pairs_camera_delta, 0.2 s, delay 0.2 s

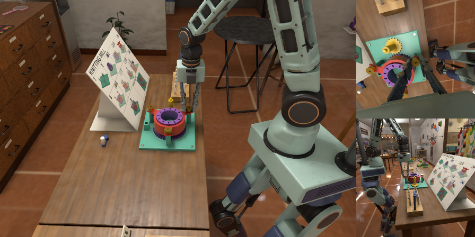R 43 -49 1035, 0 78 63, 100 -1 2, 24. Base. Camera 1573, 0 -78 -63

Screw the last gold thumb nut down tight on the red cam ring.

position x=+1 y=+0 z=+0 rotation rx=+0.0 ry=+41.1 rz=+33.3 grip=-24
